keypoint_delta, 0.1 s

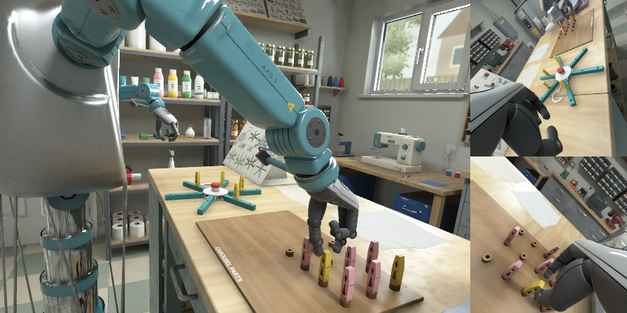R 173 234 441, -3 100 -2, 92 3 40, 13, tips 15 28 124, 15 67 126, 6 44 74. L -262 163 1092, 0 100 0, -93 0 37, 6, tips 17 -31 107, 18 -62 108, 6 -44 74. Base. Camera 316, 1 19 98, 100 -5 0

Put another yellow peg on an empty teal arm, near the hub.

R500511500496500498504500502t500500500i500500500m500500500 L500500500496500502504500498t500500500i500500500m500500500 B500500500
